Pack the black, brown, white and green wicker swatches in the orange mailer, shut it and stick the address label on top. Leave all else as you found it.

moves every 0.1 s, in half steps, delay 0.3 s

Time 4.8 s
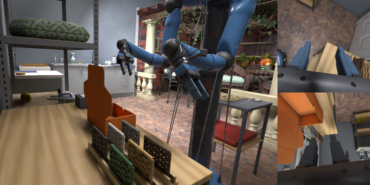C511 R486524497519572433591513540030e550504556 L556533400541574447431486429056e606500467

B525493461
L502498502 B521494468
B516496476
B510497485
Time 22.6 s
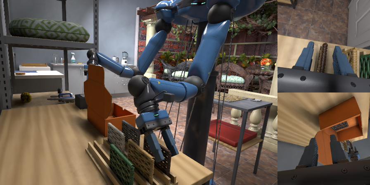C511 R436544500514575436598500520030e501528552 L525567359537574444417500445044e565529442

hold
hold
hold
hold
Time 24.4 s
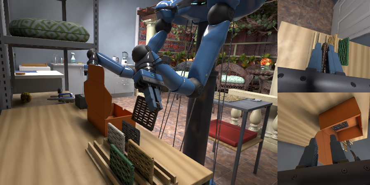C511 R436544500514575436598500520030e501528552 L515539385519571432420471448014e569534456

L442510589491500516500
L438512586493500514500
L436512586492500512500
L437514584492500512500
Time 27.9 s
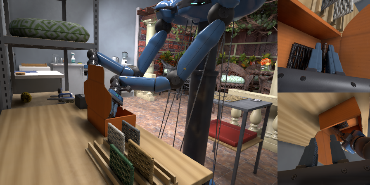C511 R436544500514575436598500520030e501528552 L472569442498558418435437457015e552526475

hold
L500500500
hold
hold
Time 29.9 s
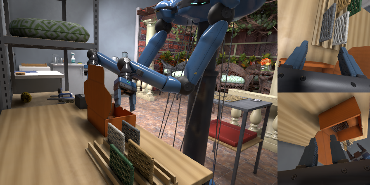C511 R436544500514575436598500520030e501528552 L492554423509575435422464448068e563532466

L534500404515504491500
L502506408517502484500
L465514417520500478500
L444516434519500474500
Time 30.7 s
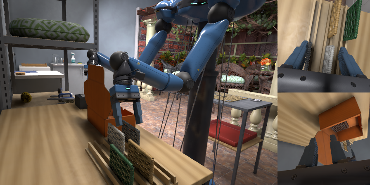C511 R436544500514575436598500520030e501528552 L496556385523586455417494445068e554526447

hold
hold
hold
hold
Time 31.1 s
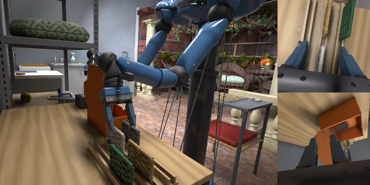C511 R436544500514575436598500520030e501528552 L492557382528587459416501445068e546519442

L498500500
hold
hold
hold
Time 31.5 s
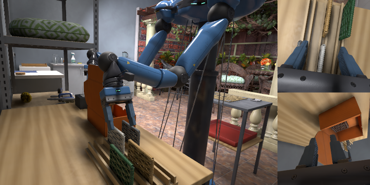C511 R436544500514575436598500520030e501528552 L492557382528587458416501445068e546519442

L502522498500500500476
L505546495
L507552495
L507546495500498502500
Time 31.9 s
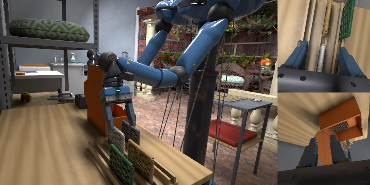C511 R436544500514575436598500520030e501528552 L492558382528587458416500445068e546519442

L504528497
hold
hold
hold
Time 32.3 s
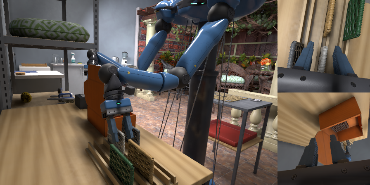C511 R436544500514575436598500520030e501528552 L493568381528587459417500444044e548520442

hold
hold
hold
L502498500
L504498499
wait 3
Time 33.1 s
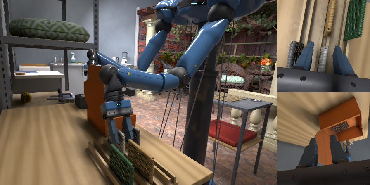C511 R436544500514575436598500520030e501528552 L493568381527587459417500444044e548520442

L500500500500500500464
hold
hold
hold
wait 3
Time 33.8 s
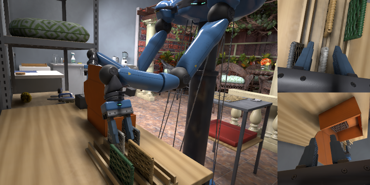C511 R436544500514575436598500520030e501528552 L493568381528587459417500444039e548521442

hold
L500484500
L500456500
L502430500496500503500
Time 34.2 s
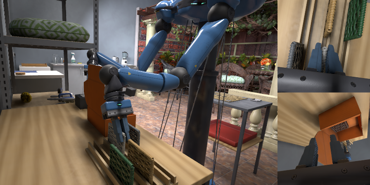C511 R436544500514575436598500520030e501528552 L493568381528587459417500444014e548521442

L505416497495500505500
L515412501492500510500
L527414511489500516500
L542436526486500523500
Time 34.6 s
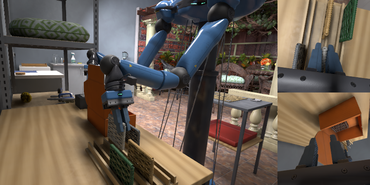C511 R436544500514575436598500520030e501528552 L494555381525587457417497445014e548521442

L556466544481498526500
L555488560479498529500
L543496573481500528500
L516502580482500524500
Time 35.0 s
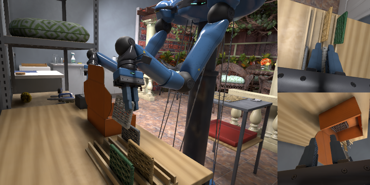C511 R436544500514575436598499520030e501528552 L500541385513585449418480446014e554525445

L478508584485500519500
L452512585491500516500
L441512583494500511500
L437512582494500511500
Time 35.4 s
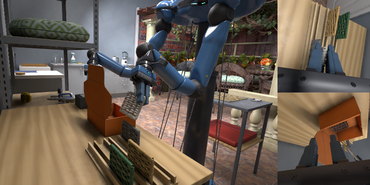C511 R436544500514575436598500520030e501528552 L507540401497578437425457450014e573535458

L437512582494500511500
L441512583492500512500
L441510583492500512500
L444510575494502511500
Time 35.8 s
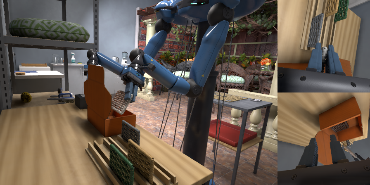C511 R436544500514575436598500520030e501528552 L492544422489573432430446453014e570535466

L451508563496502509500
L470504543497500507500
L487502519
hold
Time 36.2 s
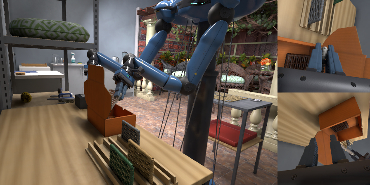C511 R436544500514575436598500520030e501528552 L481546437484568429434439457014e566533470

hold
hold
hold
L496524503
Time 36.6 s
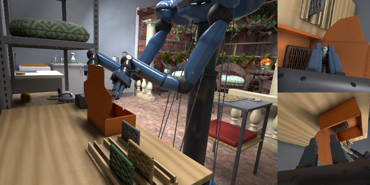C511 R436544500514575436598500520030e501528552 L478546441482567428436437457014e563532472

L493550505
L491564506
L489568506
L489556504
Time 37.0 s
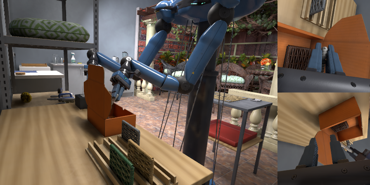C511 R436544500514575436598500520030e501528552 L477550441483567428436437457014e563532472

L490538500
L489528496
L489522494
L493512495
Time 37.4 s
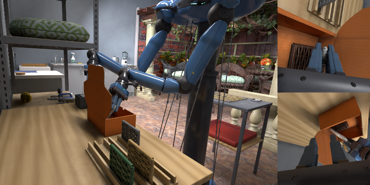C511 R436544500514575436598500520030e501528552 L475563442483567428436437457014e564532472

hold
hold
hold
L502498500500500500540
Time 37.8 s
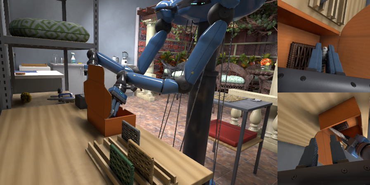C511 R436544500514575436598500520030e501528552 L473567441482567428436437457014e562532472

L500498500500500500540
L500500500500500500540
L500500500500500500540
L502498500500500500540
L502498500500500500531
hold
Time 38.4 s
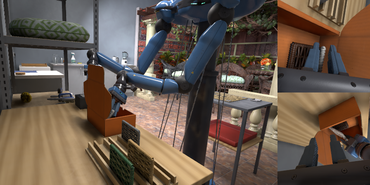C511 R436544500514575436598500520030e501528552 L473567441482567428436437457037e562532472

L500500500
hold
hold
L503500504505500495500
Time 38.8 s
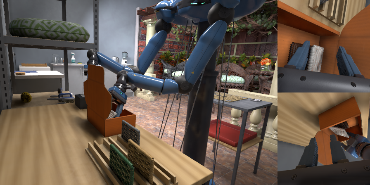C511 R436544500514575436598500520030e501528552 L473567441482567428435437457068e562532472

L509504506511500484500
L514506509516500476500
L517506513519500472500
L522482510514500477500
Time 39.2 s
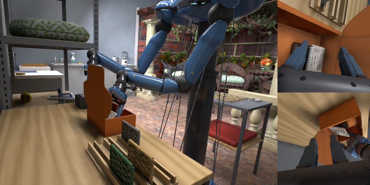C511 R436544500514575436598500520030e501528552 L474567441485570430433440455068e562532472

L527442501
L536428478500498498500
L548446445497496495500
L557468419496496489500
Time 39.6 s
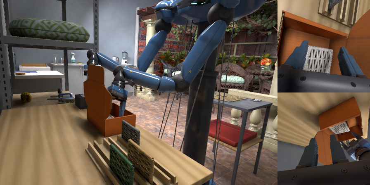C511 R436544500514575436598500520030e501528552 L478565443497578438424458450068e558530471

L557482407495496487500
L556490405495496487500
L555492405495496487500
L555492405495496485500
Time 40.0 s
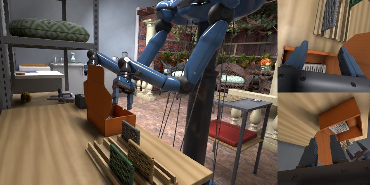C511 R436544500514575436598500520030e501528552 L490554428504577436423462449068e564533466

L552490404495496485500
L544494402497496486500
L531498398499496486500
L514500395501498484500
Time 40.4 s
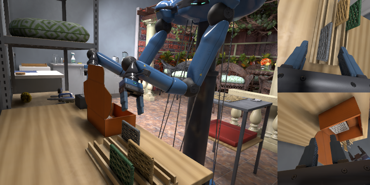C511 R436544500514575436598500520030e501528552 L501552409513575435421468448068e567534462

L495502395505500485500
L484506397507500484500
L476508399507500486500
L470510400509500486500
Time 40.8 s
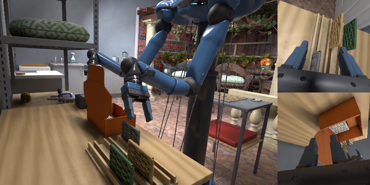C511 R436544500514575436598500520030e501528552 L506552383524573436419480446068e562531452

L467510398509500486500
L471508408508500488500
L474506424508502490500
L481502447505502493500
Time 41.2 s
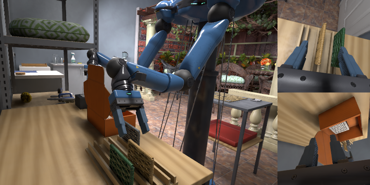C511 R436544500513575436598500520030e501528552 L500555361533574442417493444068e548519437

hold
L498498498
L498498502
hold
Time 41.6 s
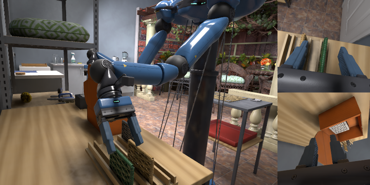C511 R436544500514575436598500520030e501528552 L497556349538574444417501444068e541508428

L501508496500500500476
L505522487
L511532482
L513536481
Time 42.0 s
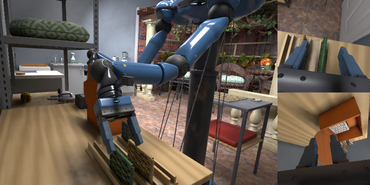C511 R436544500514575436598500520030e501528552 L497556349537574444417500445068e540508428

L513534481500500502500
L511532482
L507524486
L503510493
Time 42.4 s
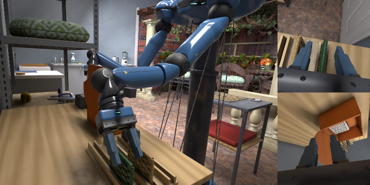C511 R436544500514575436598500520030e501528552 L499563345537574444417500445045e540506425

hold
hold
hold
L500500500500500500463
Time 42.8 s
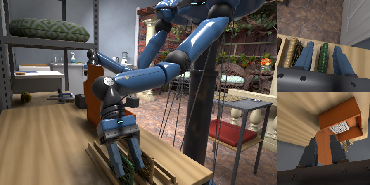C511 R436544500514575436598500520030e501528552 L500567342537574444417500445044e540504423

hold
hold
hold
hold
hold
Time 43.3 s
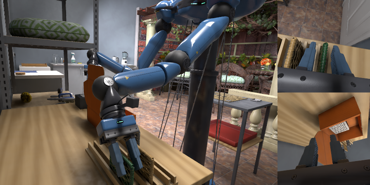C511 R436544500514575436598500520030e501528552 L500567342537574444417500445029e540504423

L500482502
L500454500
L502428502498500502500
L504408501495500507500
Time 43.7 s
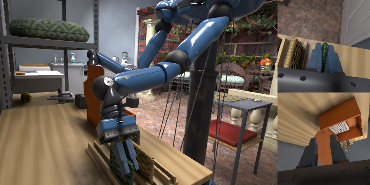C511 R436544500514575436598500520030e501528552 L500566342537574444417500445014e540504423

L507408515492500512500
L512418540489500515500
L518444570489500515500
L520474592489498515500
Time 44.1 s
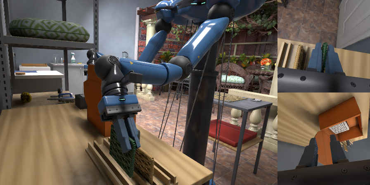C511 R436544500514575436598500520030e501528552 L501550343533575442417495445014e543509425

L524492601489498515500
L525498605489500515500
L525498605491500516500
L525498605491498516500
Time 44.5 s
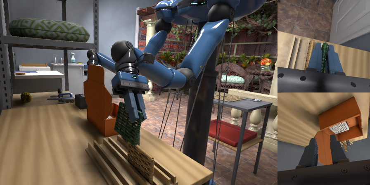C511 R436544500514575436598500520030e501528552 L504540359524573436418480446014e552521436

L517500605489498515500
L505502607489498515500
L484506605491498514500
L462510597493500514500
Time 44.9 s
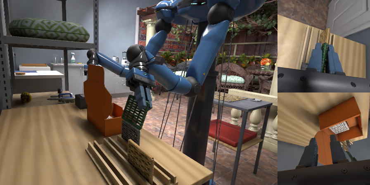C511 R436544500514575436598500520030e501528552 L510539382515570430422466448014e565531452

L445512593493500514500
L436514590492500512500
L434514589492500512500
L434512589494500511500
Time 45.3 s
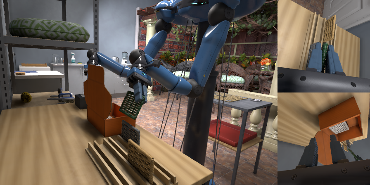C511 R436544500514575436598500520030e501528552 L505540404508566425426454451014e571535461

L436512588494500511500
L436512588492500512500
L441510581494502511500
L451508569496502509500
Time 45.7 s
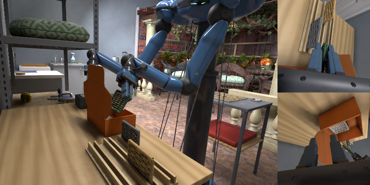C511 R436544500514575436598500520030e501528552 L490543424503562421431445454014e565533467

L466506546497500507500
L485502519
hold
hold
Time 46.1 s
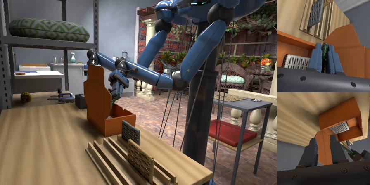C511 R436544501514575436598500520030e501528552 L478545441499557418435437457014e555528475

hold
L500500500
L496518503
L491548506
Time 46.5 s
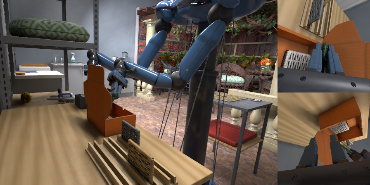C511 R436544500514575436598500520030e501528552 L477545442498558418436437457014e555528475

L487566509
L485564507
L486552501
L485538495
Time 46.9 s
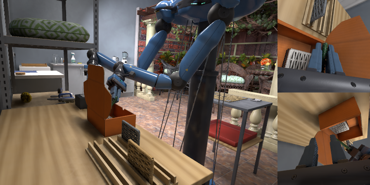C511 R436544500514575436598500520030e501528552 L476552442499557418435437457014e555528475

L489522494
L495508497
hold
hold
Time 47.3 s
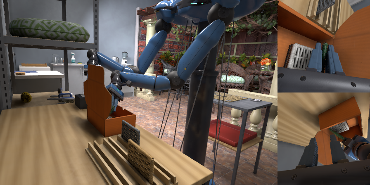C511 R436544500514575436598500520030e501528552 L473563442498558418435437457014e553527475

L502498500500500500540
L500500500500500500540
L500500500500500500540
L500498500500500500540
L502498500500500500540
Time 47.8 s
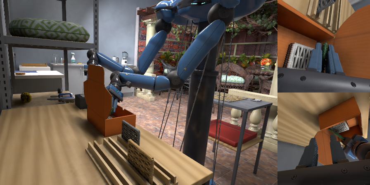C511 R436544500514575436598500520030e501528552 L472563442498558418435437457014e552527475

L502500500500500500534
L500500500
hold
hold
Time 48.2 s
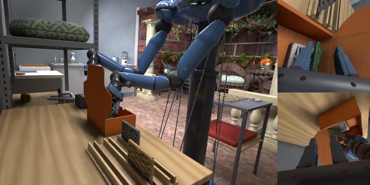C511 R436544500514575436598500520030e501528552 L472563442498558418435437457054e552527475

hold
L502500502
L507502505506500491500
L512504508514500479500
L515506511519500474500
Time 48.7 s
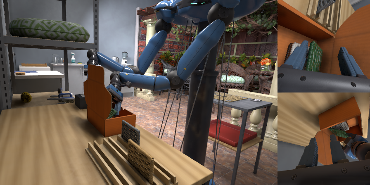C511 R436544500514575436598500520030e501528552 L472563442498558418435437457068e552527475

L518500511519500474500
L527468503511502485500
L531438494508506500500
L533448479514512509500
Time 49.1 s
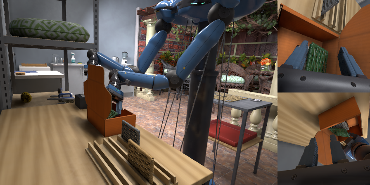C511 R436544500514575436598500520030e501528552 L475565444508566425427453451068e549525475

L530472467521516514500
L527486462525520515500
L523492461525522515500
L521496463525520513500
